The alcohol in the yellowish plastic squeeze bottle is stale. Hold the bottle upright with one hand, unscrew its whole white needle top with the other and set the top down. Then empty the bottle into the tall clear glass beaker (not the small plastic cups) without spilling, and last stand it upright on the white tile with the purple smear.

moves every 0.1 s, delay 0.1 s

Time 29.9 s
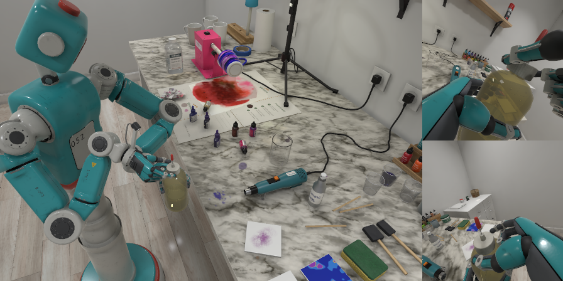C540 R473629376585544530533500406029t510504582i510557583m504529548r494527543l486526539e412651355 L477645377543511410410504458054t511508581i514444583m502445584r492444581l482442572e461640448

R499500500t500499500i500501500
hold
hold
hold
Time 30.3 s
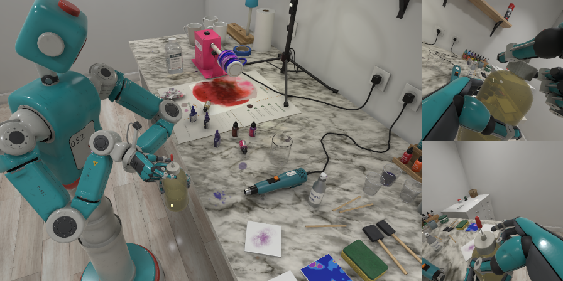C540 R473629376585544529532500405033t510502582i510560583m504529549r493527543l486526540e413651356 L477645377543511410410504458054t511508581i514444583m502445584r492444581l482442572e461640448

hold
R498499500
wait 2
R499500500t500502500i500497500
R500500500t500512500i500487500 L498499500
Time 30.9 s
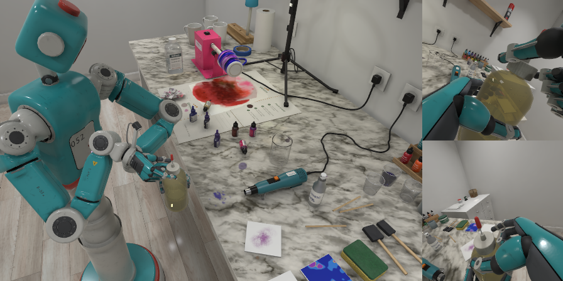C540 R473629376585544529532500405033t510502582i510560583m504529549r493527543l486526540e413651356 L477645377543511410410504458054t511508581i514444583m502445584r492444581l482442572e461640448

R500500501i500487500
R501500501t500511500i500488500
R501501501t500510500i500497500
R501501501t501512498i502487497m500500499r500500499l500500499
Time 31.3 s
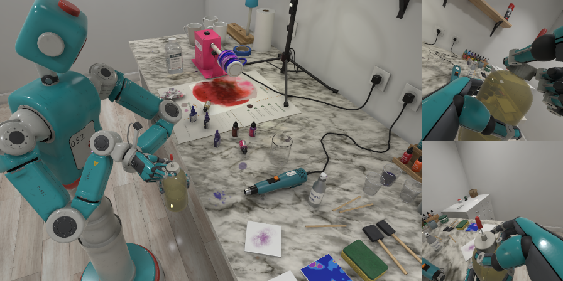C540 R474630376585544529532500405018t510511582i510549583m504529549r493527543l486526540e413651356 L476645377543511410410504458054t511508581i514444583m502445584r492444581l482442572e461640448

Rt502524491i504474489m500500498r500500498l500500498e501497497 L499499500
Rt503533484i506465481l501500498
Ri505467482m500500498r500500498
Rt504535483i506466481m500500498r500500498l501500498
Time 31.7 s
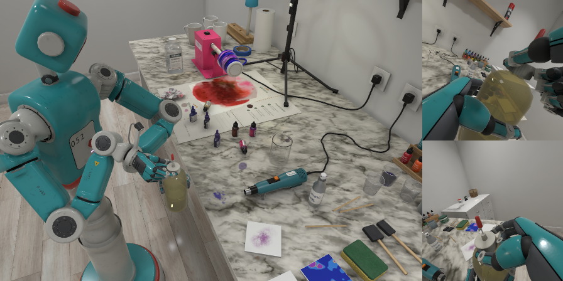C540 R474630377585544529532500405016t510513582i511548582m504529547r493527542l486526538e413650355 L477645377543511410410504458054t511508581i513444583m502445584r492444581l482442572e461640448

Rt504534483m500500498
R499499500500499500500i506465480m500500498r500500498 L499499500500501500500
R500500500500496500500 L499499500500504500500
R500500500500492500500t504531485m500500498r500500498l500500498 L499499500500508499500
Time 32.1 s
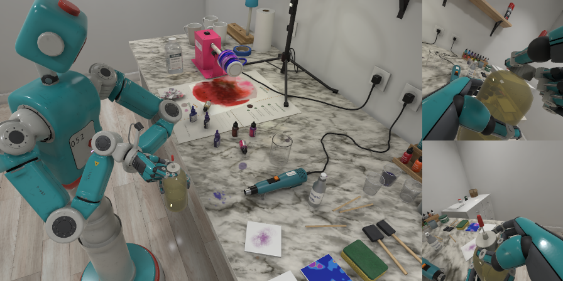C540 R474630377585544529532500405015t510515582i509550582m504529545r494526540l486526536e413650355 L477645377542512410409503458054t511508581i513444583m502445584r492444581l482442572e461640448

R499499500500488500500 L499499500500512499500
R499499499500484500500 L499499500500515500500
R500500499500482500500t502532484m500500498r500501499l500501499 L500499500500517500500
R499499499500481499500 L500499499500517500500
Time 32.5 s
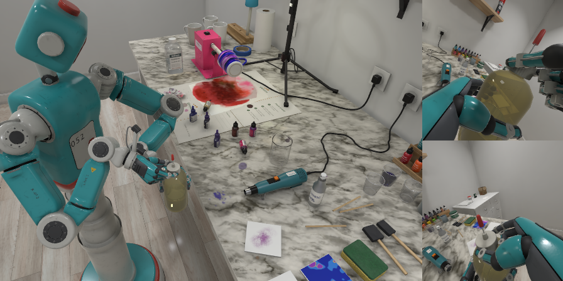C540 R475630377579544542547500412015t512514582i509549581m504529543r494526538l486526534e410650351 L476645376528511405404504473054t511508581i514444583m502444584r492444581l482442572e462638453

R499499500500481499500 L500499499500518500500
R499499500500481500500 L501500499500518500500
R499499499500481501500t499531484m500501501r500501499l500501500 L501500500500518500500
R499498499501481500500e493486481 L500499500500518500500
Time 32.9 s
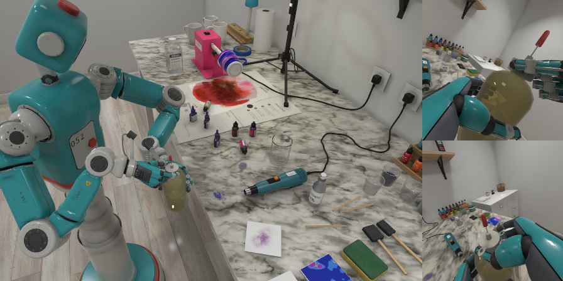C540 R475630377565544561569500427013t514516582i510549581m504529540r494527537l486527534e405648344 L476645376503511401400504497054t510508581i514444583m502444584r492443581l482442572e463633460

R499498500501481500500 L500499499500518500500
R499499500500481500500 L500499499500518500500
R499499499500481500500 L501499499500518500500
R500499499500482500500 L500499499500517500500
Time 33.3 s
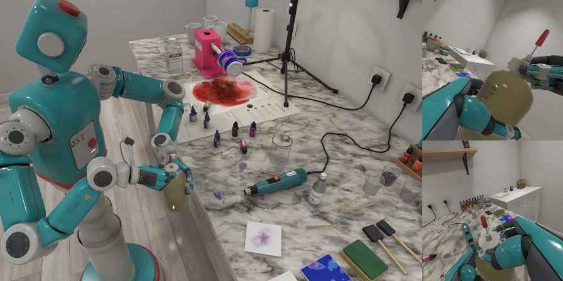C540 R475630377546544577586500448015t512515582i510548581m504531541r494528537l486528534e402642337 L476645375478511403403504523054t510508581i514444583m502444584r492443581l482442572e464630464

R500499500500483500500 L499499499500516500500
R499499500500484500500t499532483i505466482 L498498498500516500500
R499499500500484500500 L499499499501515500500
R500499500500483500500 L500501501501515500500
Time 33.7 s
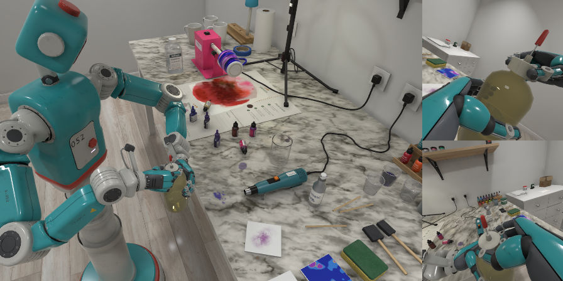C540 R475630377526544586596500471015t512515582i510547581m504531541r494528537l486528534e402637333 L475644374455511411411504546054t510508581i514444583m502444584r492443581l482442572e460636464

R500499501500482500500 L500500500500516500500
R500498501500482500500 L499499499499517500500
R500498501500481500500 L498498499499518500500
R500498501500481499500 L498498499500518500500
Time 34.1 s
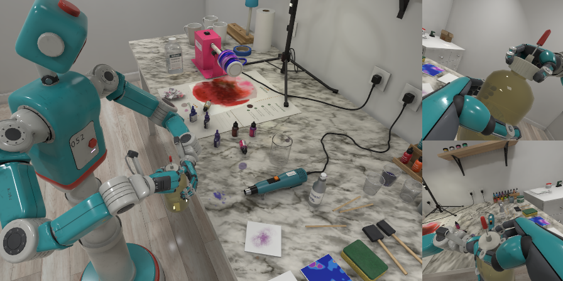C540 R475630377503544590600501496015t510514582i511547582m504531541r494528537l486528534e407636334 L476645375436512424424504565054t511508581i514444583m503444584r492443581l482442572e456645458

R499498501500482499500 L498498499500517500500
R499499501500483499500 L497499500500516500500
R499499501500486500500 L497499500500514500500
R499498501500490500500 L498499500500510500500
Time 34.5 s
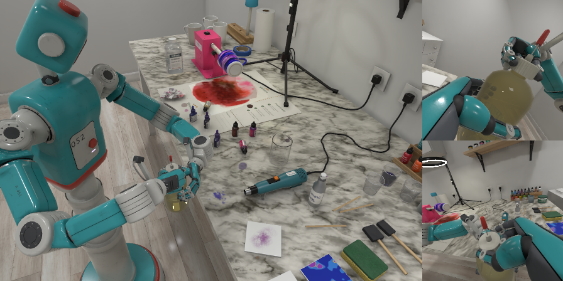C540 R474630377480543588597500523015t510514582i511546582m504531541r494528537l486528534e414634338 L475645375419511442442504581054t511508581i514444583m502444584r492443581l482442572e459643451

R499498500500494499500 L498498500499505500500
Rt502533483
L497499501
L497499501500500499500
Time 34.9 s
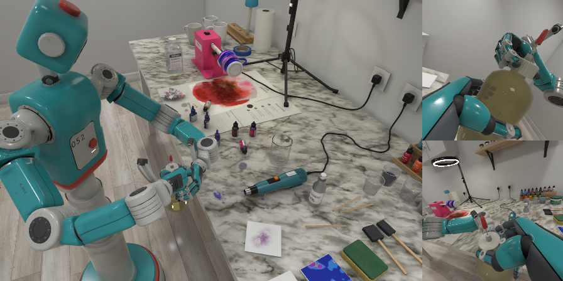C540 R474629377471543585595500532015t510514582i511546582m504531541r494528537l486528534e417633339 L475645374414511450450504587054t511508581i514444583m502444584r492444581l482442572e460642447

hold
Rt502533484i505469484
Rt500517495i502483495
Rt500499500i501500500m500500501 Lt496478502r500507500l500501500
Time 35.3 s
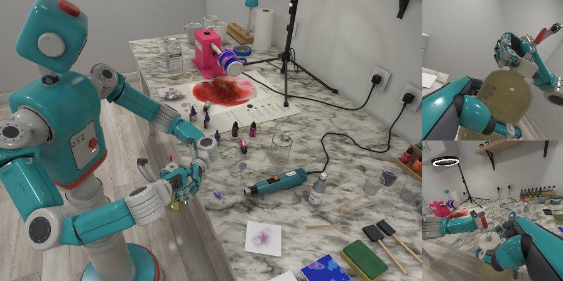C540 R474629377471543585595500532015t511514582i511546582m504531541r494528537l486528534e417633339 L475645375414512450450504587054t512508581i514443583m502444584r492444581l482442572e460642447

Rt500498500i501502500m500501500
Rt500496500i500504500m500501500
Rt499488499i499512500m500499502r500500501l500499501 Lt496479502i500514499m501518495l500501500
R498500501t499486499i499515500m500499503r500499502l500498502 L499499501
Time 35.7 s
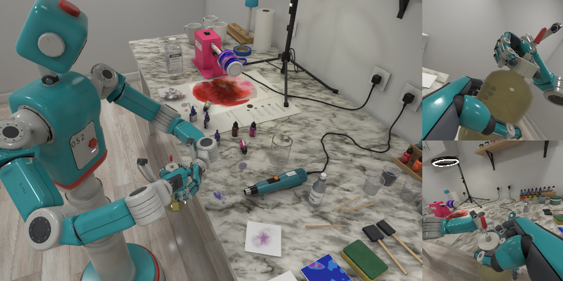C540 R474629377471543585595500532020t511511582i511549583m504532542r494528537l486528534e417633339 L475645375414512450450504587054t511508581i514444583m502445584r491444581l482443572e460642447

Rt499492500i499509500m500499504r500499505l500499504
Rt499498500i499502500m500500503
Rt500502500m500499503l500500502
R499499500t500502500r500500503l500500502 Lm501519495l500499500
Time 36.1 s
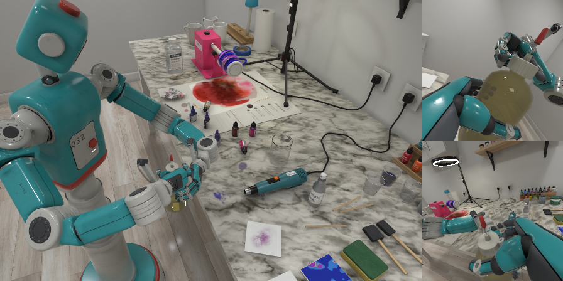C540 R474629377471543585595500532036t510500582i510561583m504530545r494527541l486526537e417633339 L475645375414512450450504587054t510508581i514444583m503444584r491443581l482443572e460642447

R499499499499501500500m500499503 L498499500500499500500t498480502
R499498499499503500500m500499503 L498499501500497500500l500501500
R498498499497508500500 L499499502501491500500
R497498499495514499500m500500501 L499499502501484500500
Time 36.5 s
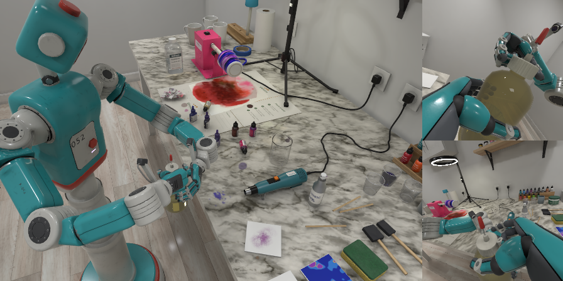C540 R475629376473544586595500530033t510502582i510560583m504529548r494527544l486526539e417633339 L475645375415511448448504586054t510508581i514444583m503444584r492443581l482443572e460643448

R496498499493520499500 L499499502500478500500l500499500
R495497499492524500500 L499499503500474500500
R496497500494521500500 L498499503500477500500r501507499l500501500
R497498500496515499500e491494493 L498499502499484500500
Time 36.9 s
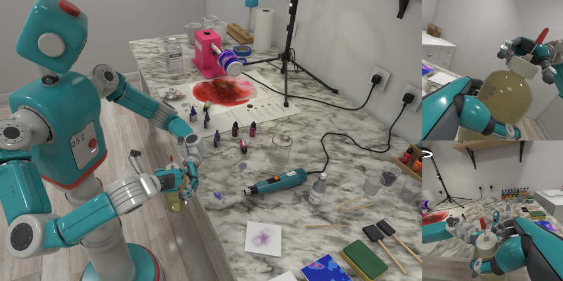C540 R474629375496553585600501504033t510502582i510560583m504529549r494527544l486526539e409633334 L475645375434512426426504567054t510508581i514444583m503444584r492443581l482442572e456645458

R498499500497511500500 L499499501500488500500
R498499500497509500500 L499498500500490500500r500508499l500499500
R498499501497509501500 L496497497499492499500e518474505
R497498501496511501500 L496497500499490500500r500507499l500502500e527458503
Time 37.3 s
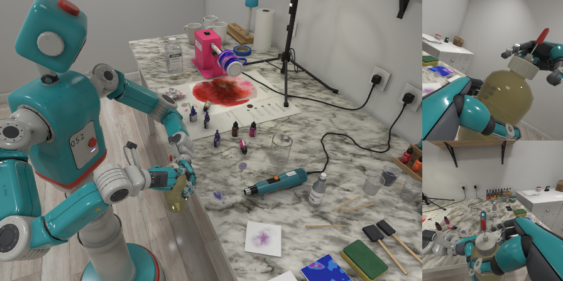C540 R474628375512557581599500485033t510502582i510560583m504529549r494527544l486526539e406631331 L476645375450512414414504550054t510508581i514444583m503444584r492443581l482443572e456642463

R496498501494517502500 L500499505500481500500e522459500
R496498502493522502500 L500499506500475500500e512477495
R496498503493525503500 L499502504501471500500t498480502r501508499l500499500e506495490
R497498503493526504500 L498501503501471500500l500501500
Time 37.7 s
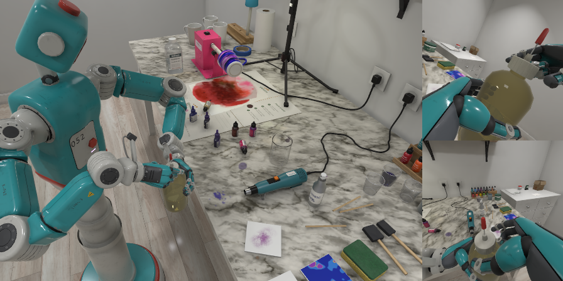C540 R474628375529564572593501462033t510502582i510560583m504529549r494527544l486526539e406630331 L476644375473510404404504528054t511508581i514444583m503444584r492443581l482444572e465628464

R498498502493526504500 L498500502501472500500
R498499503493526505500 L498500502500473500500
R498499504494526506500 L497499502500473500500
R499500504495526506500 L497499502500475500500
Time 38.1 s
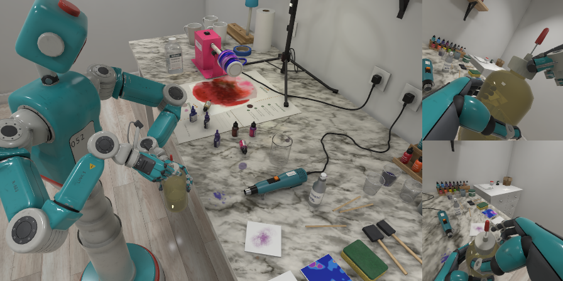C540 R473628376548572550572501430033t510502582i510560583m504529549r494527544l486526539e414629335 L476645376513512402401504487055t511508581i514444583m503444584r492443581l482444572e465632456

R499501503495525506500e526488520 L497499502500481500500
R500501503496523507500e522476513 L498499501500487500500
R500501503497518505500e516469507
R499500501498512503500e509473503 L499499500499498500500
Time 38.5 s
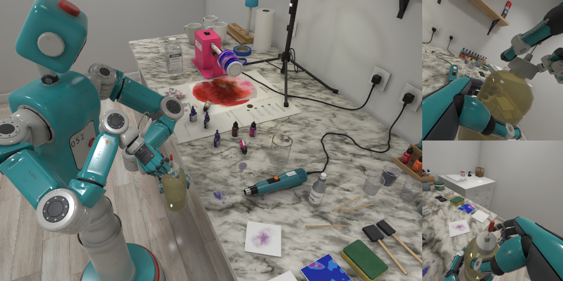C540 R474628376554580526542500409033t510502582i510560583m504529549r494527544l486526539e425623342 L476645377541512409409504460055t511508581i514444583m503444584r492444581l482444572e463638448

R499500500
hold
hold
R498499500500500500500t500502500 L499499501
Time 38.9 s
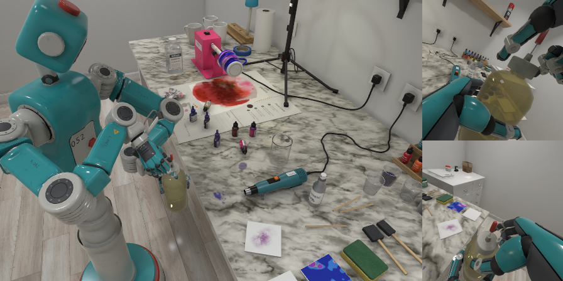C540 R474629377555582518532500405033t510502582i510560583m504529549r494527544l486526539e428616343 L476645377542512410409504458055t511508581i514444583m503444584r492444581l482444572e462638447

Rt500513500i500489500e500497500
Rt500513500
Rt500512500i500490500e499495498 L499499500
Rt500507500i500491500 Ll501502500
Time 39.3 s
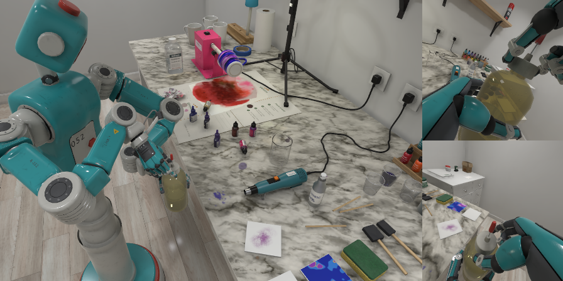C540 R474629376555582518532500405021t510510582i510552583m504529549r494527544l486526539e428615343 L476645377542511410409504458055t511508581i514444583m503444584r492444581l482444572e462638447

Rt500507499i501490498m500500499r500500499
Rt501518494i503479493m500500498r500500498l501500499
Rt503528488i505471487l501500498
Rt503529488i505473488m500500498r500500498
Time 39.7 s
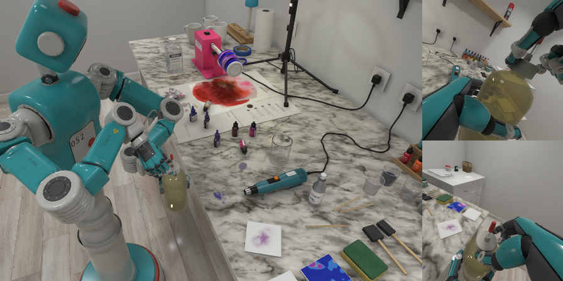C540 R474629376555582518532500405017t510512582i510549583m504529549r494527543l486526539e428614343 L476645377542511410409504458054t511508581i514444583m503444584r492444581l482444572e462638447

R498500500t503531487i505472487m500500498r500500498 Ll500503501
Rm500500498l500500498e499496498
Rm500500498r500500498
R498499500 Ll500501500
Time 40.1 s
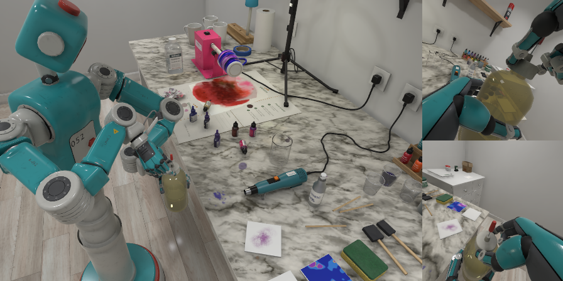C540 R474629376555582518532500405016t511513582i509548582m504529546r494527541l486526537e427614342 L476645377542511410409504458054t511508581i514444583m503444584r492444581l482444572e462638447

hold
Rt502530487m500500498r499500498l500500499
hold
Re499496498
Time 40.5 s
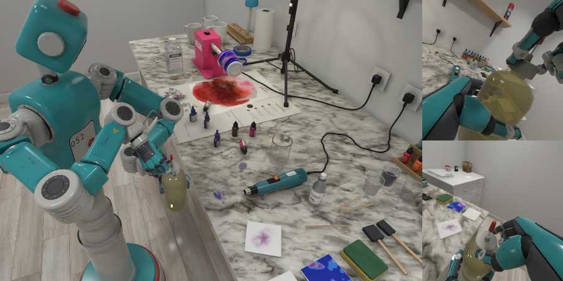C540 R474629376555582518532500405016t511513582i510548582m504529544r494527539l486526535e427613342 L476645377542511410409504458054t511508581i514444583m503444584r492444581l482444572e463638447

R499499500500497500500m500500498r500501499l500501499 L499499500500503500500
R499499500500494500500e495494494 L500499500500506500500
R498499499500490500500 L500499500500510500500
R498499499500485500500 L500499500500514500500
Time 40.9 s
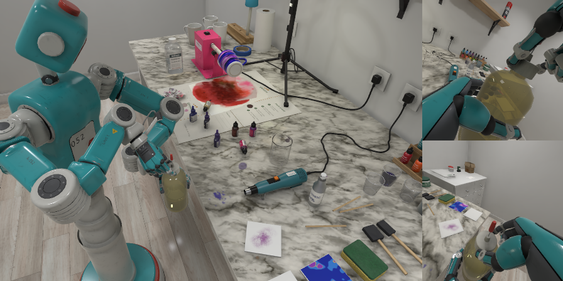C540 R474629376554582521536500407016t511513582i509548582m504529542r493527537l486527534e426611341 L477645376539511408408504462054t511508581i514444583m503444584r492444581l482444572e463637449

R499499500500482500500 L500499499500516500500e506487516
R499499500500482500500 L500499499500517500500
R499499499500482500500 L500499500500517500500
R499499499500482500500 L501499500500517500500
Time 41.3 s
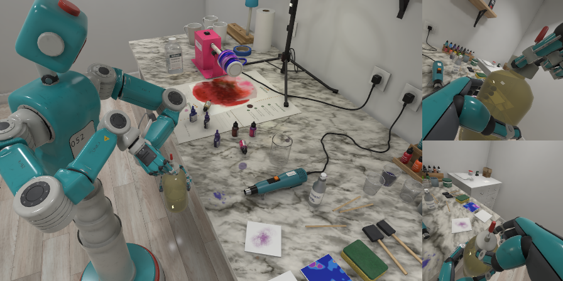C540 R474629376547582533557500418016t510513582i509549582m504529542r493528537l486527534e421611336 L476645376517511402402504483054t511508581i514444583m503444584r492444581l482444572e465633455

R499499500500482500500 L501499499500517500500
R499500500500482500500 L500499499500517500500
R500500499500482500500 L500499499500517500500
R500499499500482500500 L500499499500517500500
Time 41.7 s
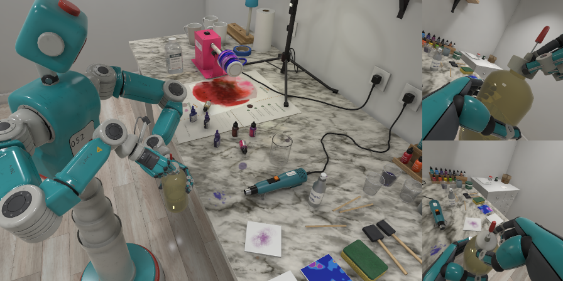C540 R474629376537582544577500436016t510514582i509549582m504529542r493528537l486527534e415612331 L476645375493511401400504508054t510508581i514444583m503444584r492444581l482444572e465629461

R499499500501482500500 L500499499500518500500
R499500500501482500500 L500499499500518500500
R499500500500483500500 L499498498500516500500
R499499501500485500500 L499500497502513500500
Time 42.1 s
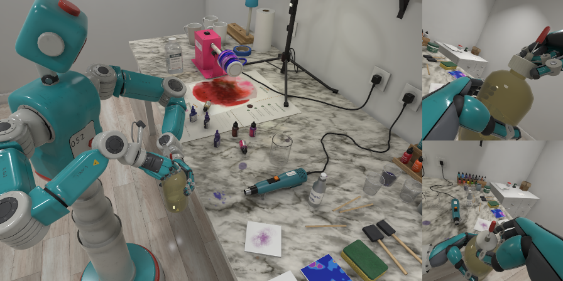C540 R474628376524582552591500458015t510514582i509549582m504529542r493528537l486527534e411613329 L476644375467511406406505533054t510508581i514444583m503444584r492444581l482444572e464629464

R499500501500487500500 L499501497502512500500e484532496
R499500501500486500500 L499500499501514500500
R499499501500483500500t504527489i505469487m500501500r500501499 L499498501499516501500
R500499501500482500500 L499498500499517501500
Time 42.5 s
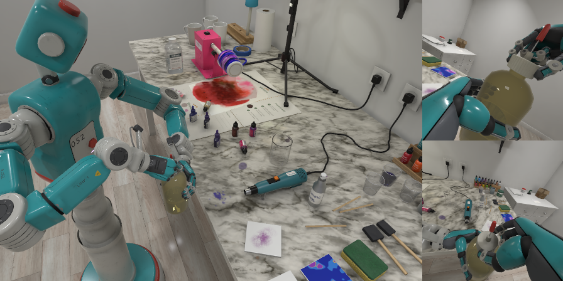C540 R474629376513582556598500478015t508515582i509550582m504529542r493528537l486527534e410614328 L476645374450513415414504551055t510509581i514444583m504444584r492443581l482444572e458640463

R500499500500482500500 L499499498499517500500
R500499500499482500500 L498498498500517500500
R500499501499482500500t507527488i503469486 L498498498500517500500
R499499502500482500500 L498498499500517500500
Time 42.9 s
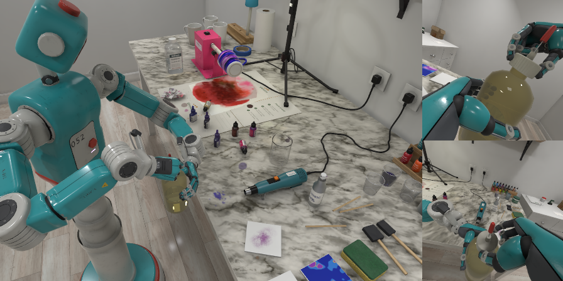C540 R474628376497582558600500505015t506515581i512550583m504530542r493528537l486527534e412614329 L475645374430512429429504571054t510509581i514444583m503445584r492443581l482444572e457644456

R499499501500483500500 L498499499500516500500
R499500501500487500500t508528488 L498499499500513500500
R499500502500491499500 L498498499500509500500
R498499501500495499500
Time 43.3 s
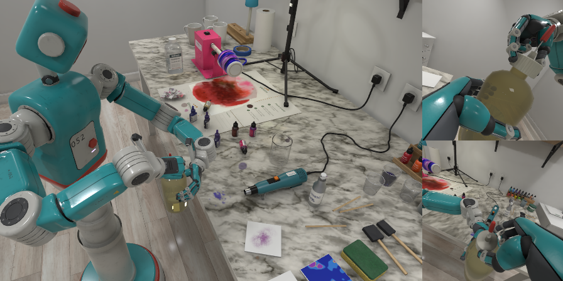C540 R474628376484582555596500528016t509514582i511550583m504530542r493529537l486527534e415615332 L475645374416511447447504585054t510509581i514444583m503445584r492444581l482444572e460642449

R498499501
hold
L498499501
hold
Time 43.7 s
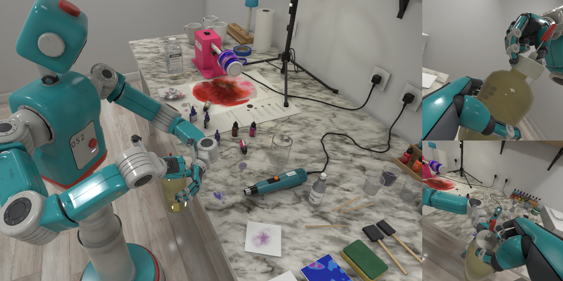C540 R474628376482582555595500532016t511514582i510549583m504530542r493528537l486527534e416615332 L475645374414511450450504586055t510509581i514444583m503445584r492444581l482444572e460641447

hold
R499498501
R499495501
R498494501
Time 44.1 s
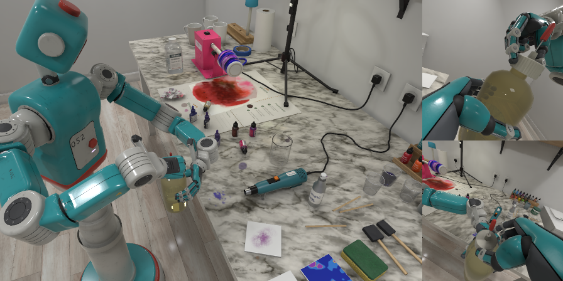C540 R474628376482582555595500532016t512514582i510549583m504530542r493528537l486527534e416615332 L475645374414511450450504586055t510509581i514444583m503445584r492444581l482444572e460641447

R498494500
R498494500 Lt499479502l501502501
R499494501
Rt501528488i504470487
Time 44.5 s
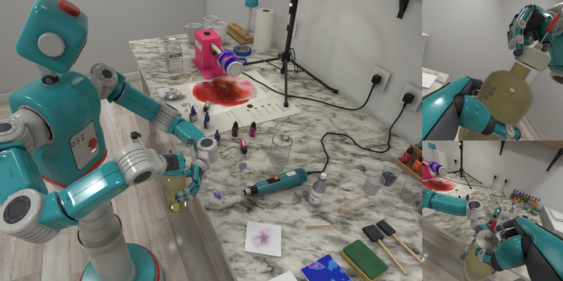C540 R474626376482582555595500532016t512514582i510549583m504530542r493528537l486527534e416614332 L475645374414511450450504586054t511509581i514444583m503445584r492444581l482444572e460641447

Ll501500500
hold
hold
R498497500
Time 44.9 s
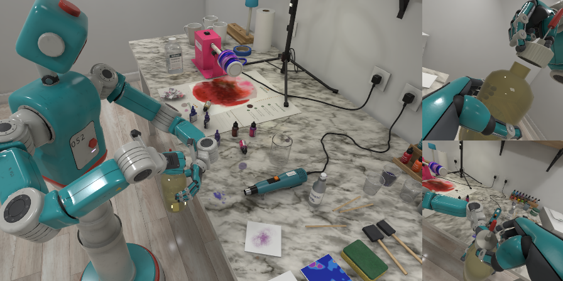C540 R474625376482582555595500532016t511514582i510549583m504530542r493529537l486527534e417614332 L475645374414511450450504586054t512509581i514444583m503445584r492444581l483444572e460641447

R498495500 Ll499500500
R498496501 Le498502493
Le494507489
Le492510486
